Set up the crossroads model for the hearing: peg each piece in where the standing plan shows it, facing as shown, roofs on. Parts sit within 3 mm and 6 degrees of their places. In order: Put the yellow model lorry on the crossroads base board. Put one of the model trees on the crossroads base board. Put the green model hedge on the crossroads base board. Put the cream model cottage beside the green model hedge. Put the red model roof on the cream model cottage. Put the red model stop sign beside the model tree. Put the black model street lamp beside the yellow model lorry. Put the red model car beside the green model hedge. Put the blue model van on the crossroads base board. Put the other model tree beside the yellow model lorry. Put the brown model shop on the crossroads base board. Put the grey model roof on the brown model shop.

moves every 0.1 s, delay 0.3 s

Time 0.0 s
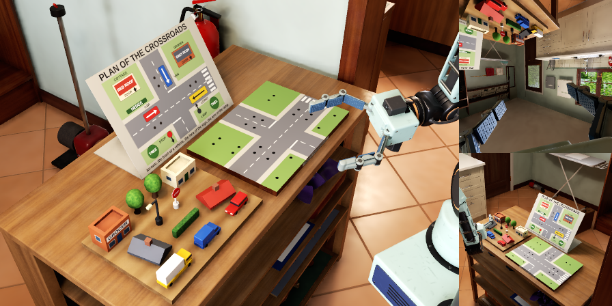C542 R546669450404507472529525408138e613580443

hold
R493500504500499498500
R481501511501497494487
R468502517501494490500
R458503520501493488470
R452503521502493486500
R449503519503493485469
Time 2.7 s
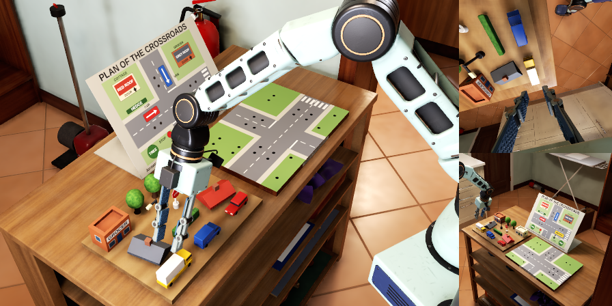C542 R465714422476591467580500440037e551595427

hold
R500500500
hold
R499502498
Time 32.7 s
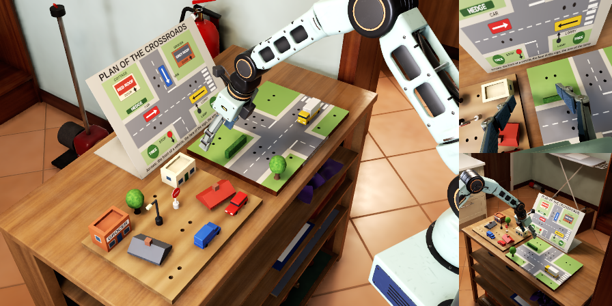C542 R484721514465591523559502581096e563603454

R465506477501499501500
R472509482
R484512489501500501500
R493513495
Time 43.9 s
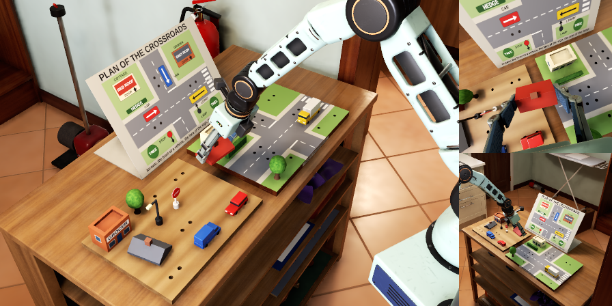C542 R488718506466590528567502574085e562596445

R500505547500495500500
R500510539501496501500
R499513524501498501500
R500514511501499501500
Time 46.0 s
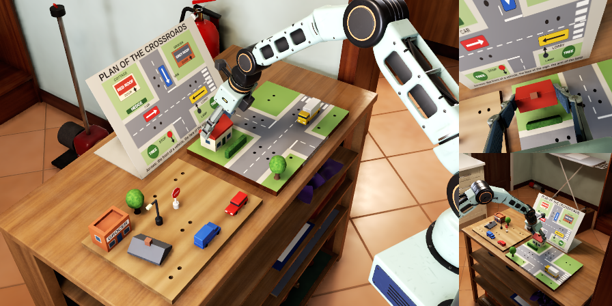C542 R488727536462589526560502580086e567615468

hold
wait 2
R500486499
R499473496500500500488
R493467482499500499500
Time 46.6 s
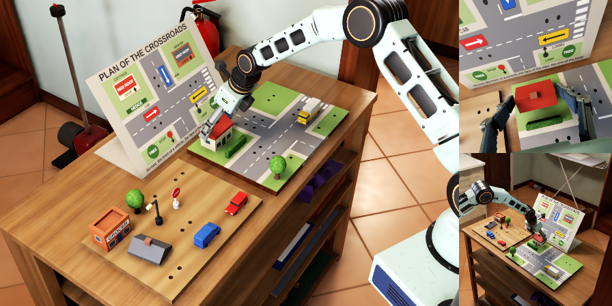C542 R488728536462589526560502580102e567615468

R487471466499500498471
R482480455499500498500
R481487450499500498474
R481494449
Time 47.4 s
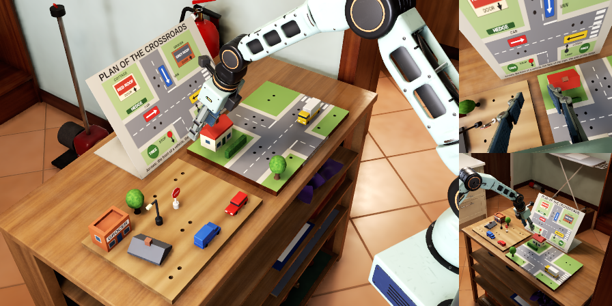C542 R478712512464590524559502580055e562600450

R481502449
R481506454499500499500
R485510462499500499500
R491514477
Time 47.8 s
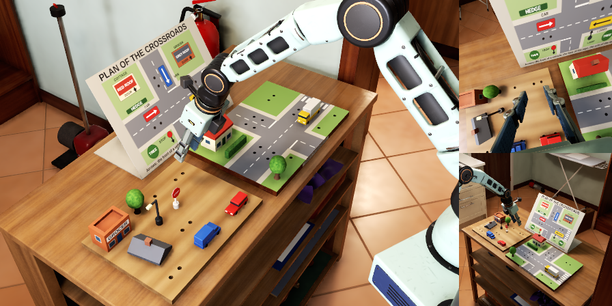C542 R469712486467592522559502581043e554597434

R496515489
R499511496
hold
hold
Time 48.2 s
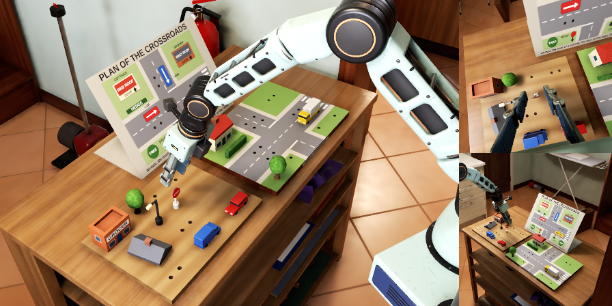C542 R463716472468592521559502581043e550598429

hold
R500515501
R500528501
R500527500
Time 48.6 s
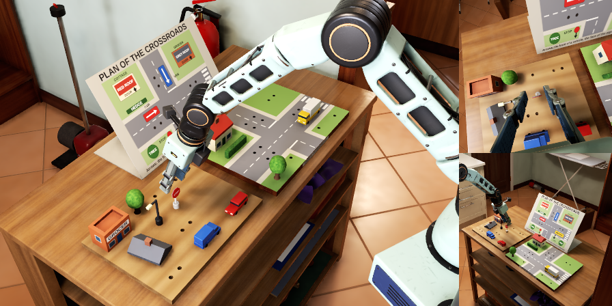C542 R463719471468592521559502581043e549599429

R500514500
R500505500500500500500
R500502500
hold
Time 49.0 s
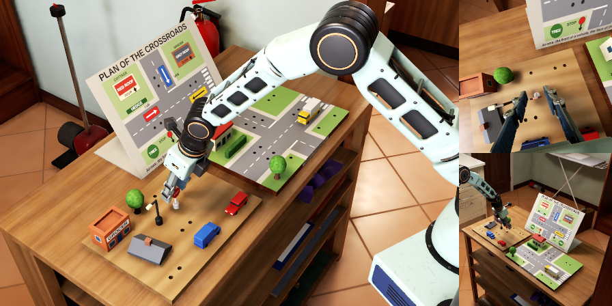C542 R463729471468592521559502581043e545604430

R500500499500500500460
R500500500500500500460
R500500500500500500460
hold
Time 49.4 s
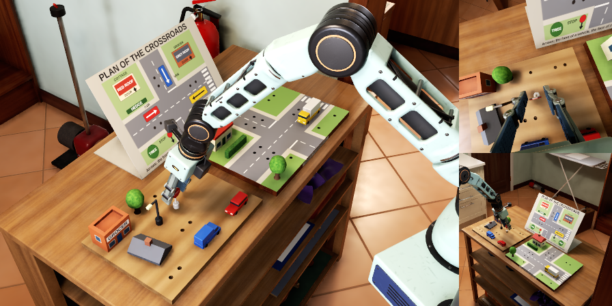C542 R463729471468592521559502581042e544604430

hold
hold
hold
R500497500
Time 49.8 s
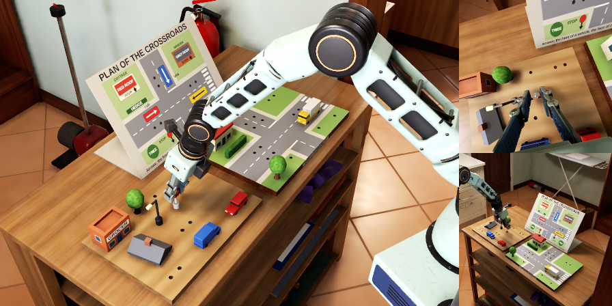C542 R463729471468592521559502581025e544604430

R500493500
R500489500
R500487500
R500491500
hold
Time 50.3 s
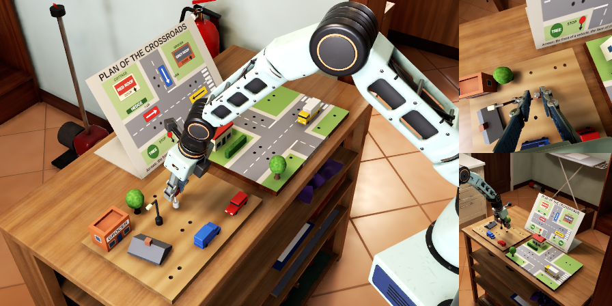C542 R463727471468592521559502581025e545603430

hold
R503487502
R509475506
R523470513
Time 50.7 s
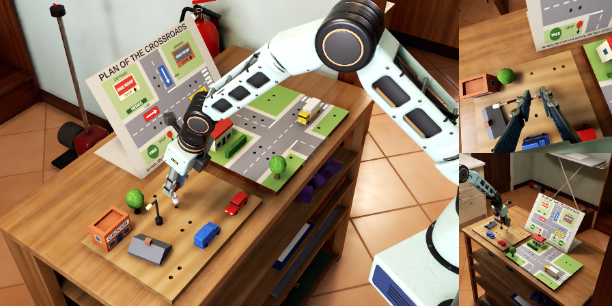C542 R463724471468592521559502581025e546601429

R535474521
R542481525
R545488527
R546494528
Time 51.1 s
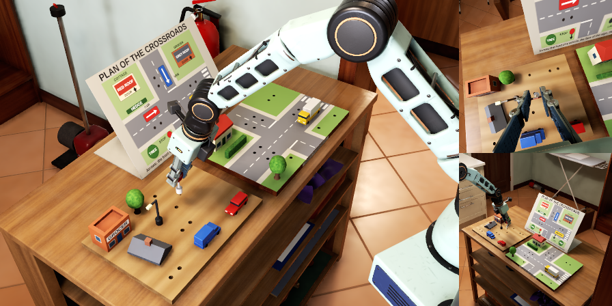C542 R468716474468592521559502581025e552596430

R546497528
R547499528
R547499527500500499500
R547500527
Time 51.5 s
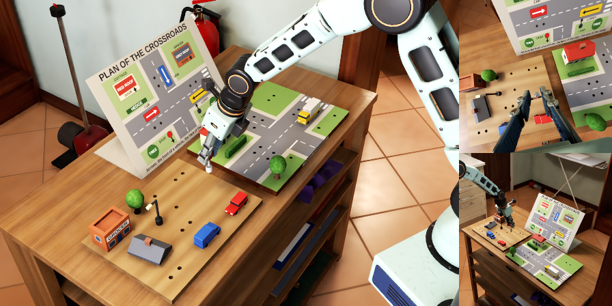C542 R486709486468592522559502581025e567588435

R546501528
R546504528
R547507528500501499500e530501518
R546511527e528504519
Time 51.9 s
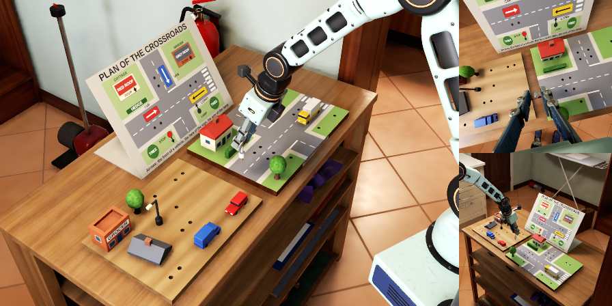C542 R507709498468592522559501581025e580585441

R544516526
R535522521
R525526515501500500500
R514525508
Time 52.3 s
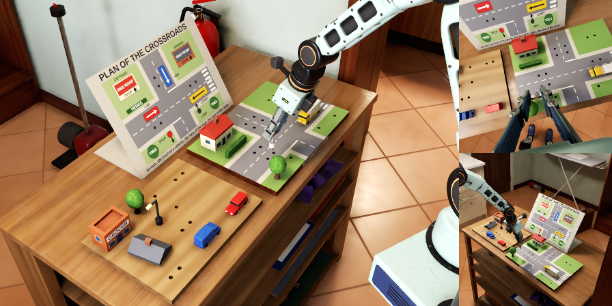C542 R530712512469592523559500580025e595586451

R505520503
R501511500
hold
hold
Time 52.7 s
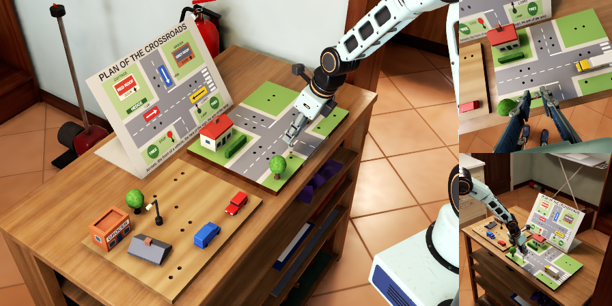C542 R539721517468592524559500580025e598590457

hold
R500502500
R500504500500501501500
R500506500
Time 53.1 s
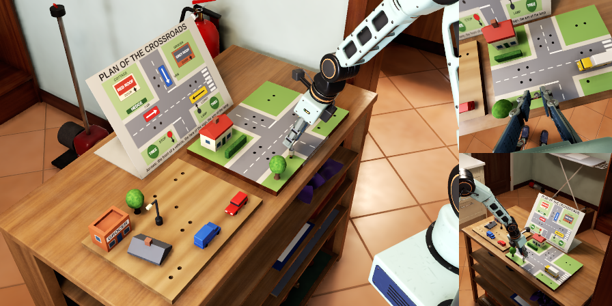C542 R539724517469592524560499580025e597591458

R500506500
R500506500
R501506500
R501504500
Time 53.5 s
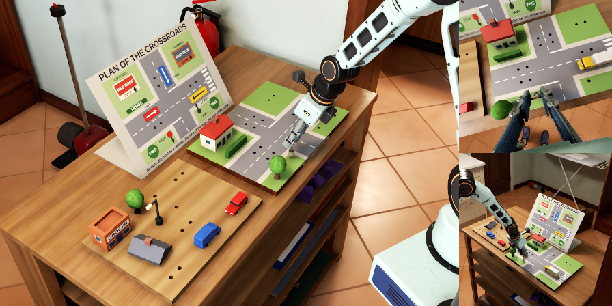C542 R539726517468592524560500580025e597592459

R500502500
hold
hold
R500502500500500500518
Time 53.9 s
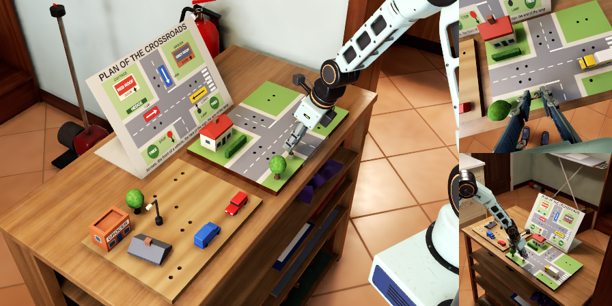C542 R539728517468592524560500580025e596593461

hold
hold
hold
R500499500
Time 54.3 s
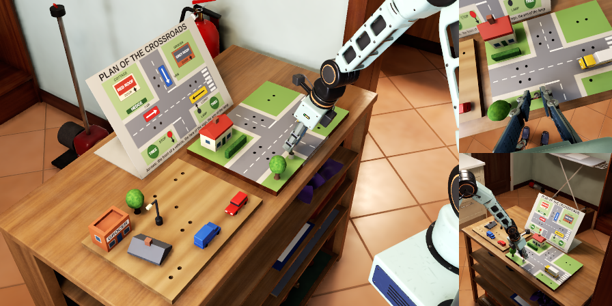C542 R539728517468592524560500580026e596593461

hold
hold
hold
R500486500
R498473499500498500500
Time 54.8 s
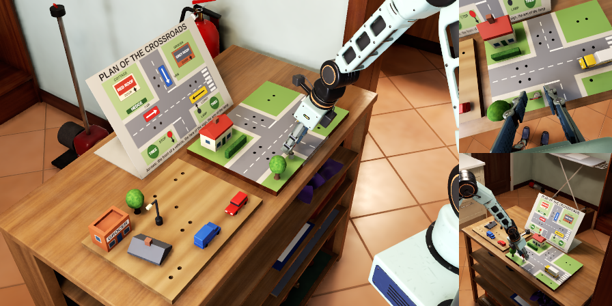C542 R539728517468592524560500580043e596593461

R487465491500493500500
R474467482499487500500
R463476476499485500500
R456486472500484500500
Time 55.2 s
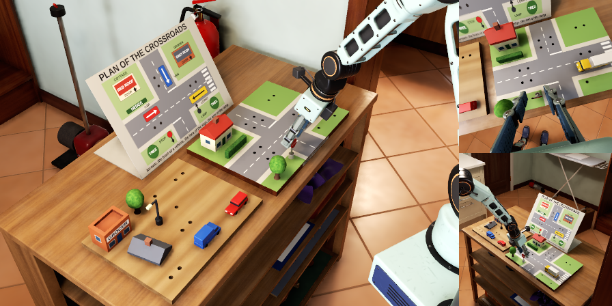C542 R538721517468592524558499581043e598590458

R453494469500484500500
R454497469500484501500
R454499469499484501500
R454500468499484500500
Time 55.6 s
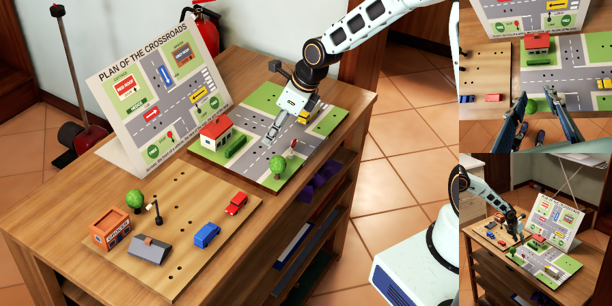C542 R521711506464592516539499592043e597587453

R453500469500484501500
R453500469500484501500
R455500469500484501500
R454500469500484501500
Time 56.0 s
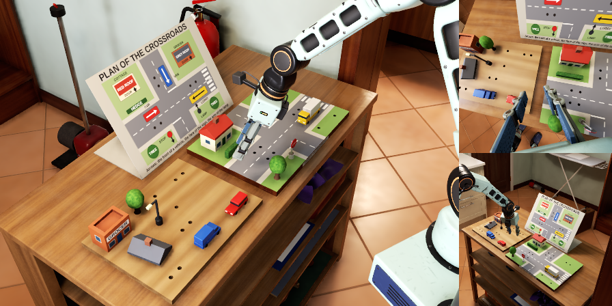C542 R501711492461592506516500599043e589590454

R454500469499485500500
R453500468499484500500
R454501468500484501500
R456502470500485501500
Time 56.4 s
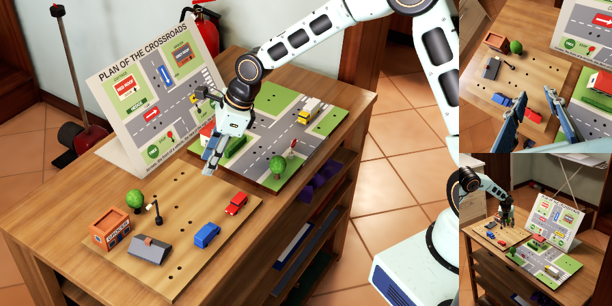C542 R481711479460591497492500600043e579595456

R460505472500486501500
R466510477500488501500
R479513486500492501500
R490514494500495501500
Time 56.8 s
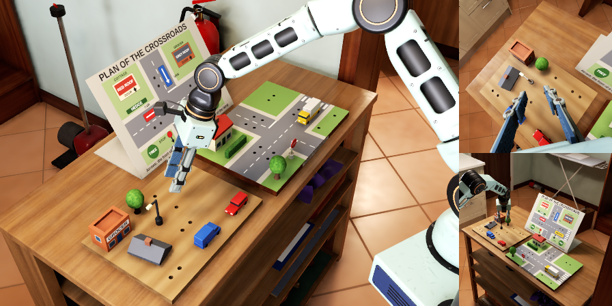C542 R462711465462591487469501595043e566604457

R497509499
R500503500
R500500500500500500500
hold
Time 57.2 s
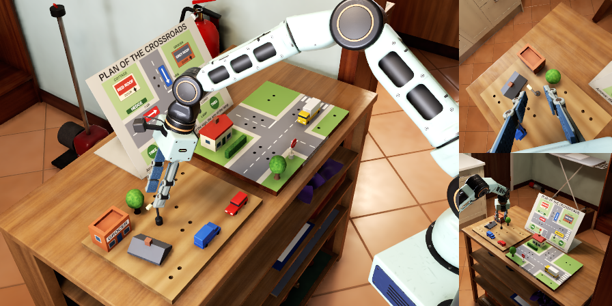C542 R454717460463591483459501591043e557613458

R500500500
R501504500
R500521500
R500540500500501500500
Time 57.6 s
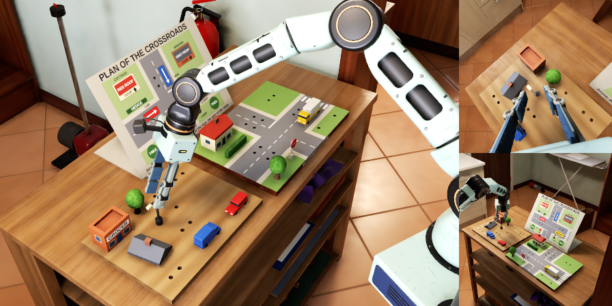C542 R454717460463591483459501591043e557613458

R500543500
R500533499
R500522500
R500514500
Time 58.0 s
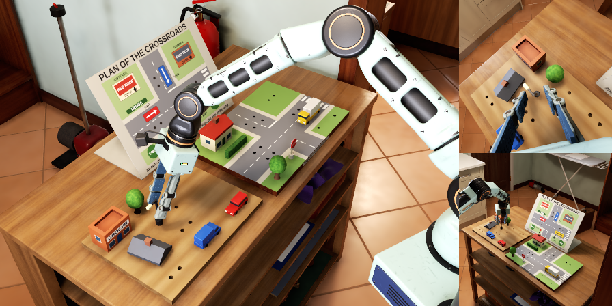C542 R454728460463591483460501592043e555618460

R500506500
hold
R500501500500500500460
R500501500500500500490
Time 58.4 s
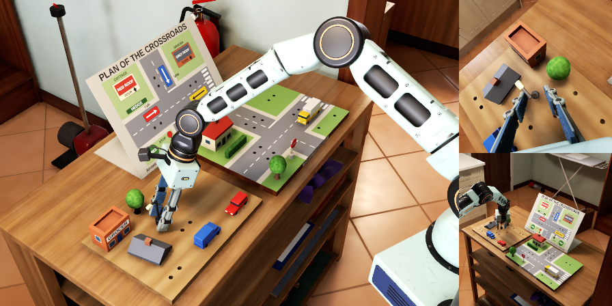C542 R454737460463591483460501592043e552624461

R500501500500500500490
R500501500500500500466
hold
hold
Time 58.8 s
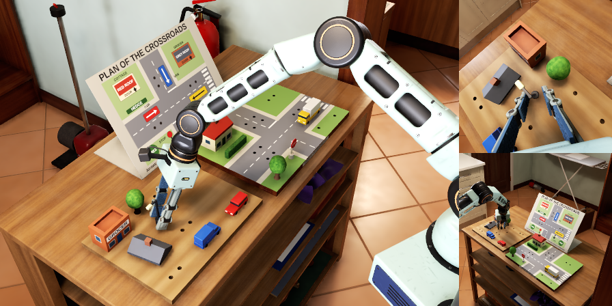C542 R454737460462591483460500592033e552623461

R500500500
hold
R500498500
R500496500
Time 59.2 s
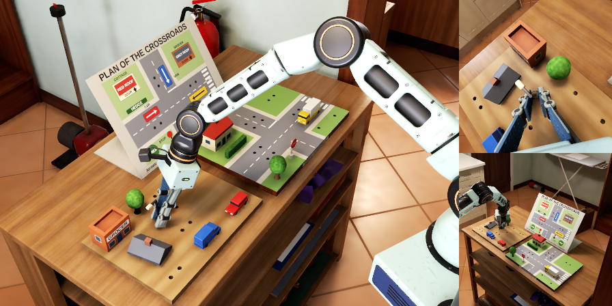C542 R454737460462591483460500592017e552623461

R500491500
R500487500
R500488500
R500494500
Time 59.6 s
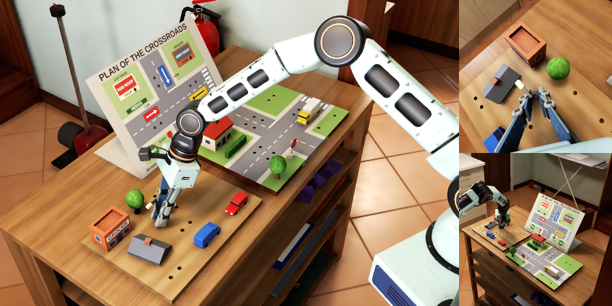C542 R454735460462591483460500592016e553622461

hold
hold
R506492505500504500500
R514484512500508500500
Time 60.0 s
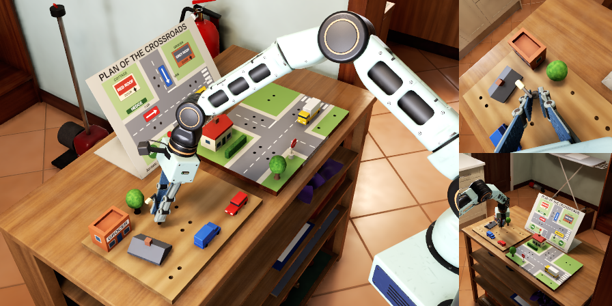C542 R454732460462591483460500592016e553620460

R526484522500512500500
R535491529500515500500
R540497534499516500500
R541499534499516499500
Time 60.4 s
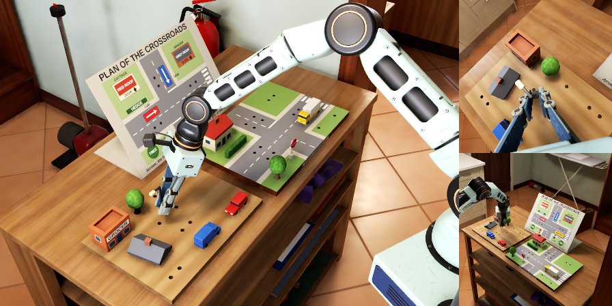C542 R458727463461591486467500594016e556616460

R541500534500517499500
R541500534500517499500
R541500534500517500500
R540501534500517500500
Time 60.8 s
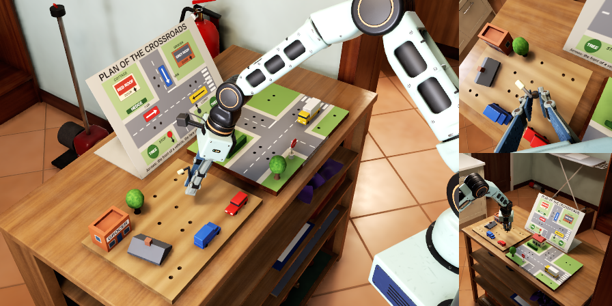C542 R475726478459591495491501600016e568607461

R541501534500517499500
R541500534500517499500
R541500535500517500500
R540500534500517500500
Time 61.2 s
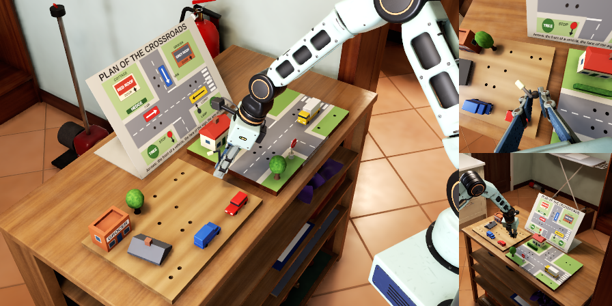C542 R493726492459591506517501599016e577601461

R541500534500517499500
R541499534500517499500
R542500534500517500500
R542500534500517500500
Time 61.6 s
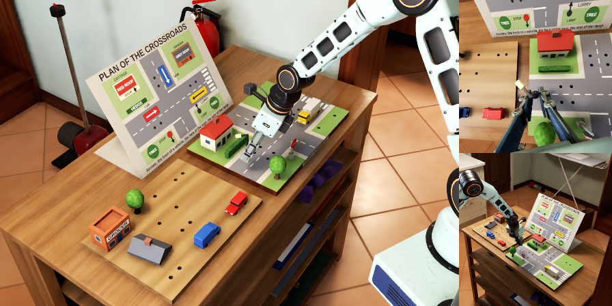C542 R511727507462591515541502591016e584598462

R541500533500517500500
R541500534501517499500
R541500534501517499500
R541500535500517500500
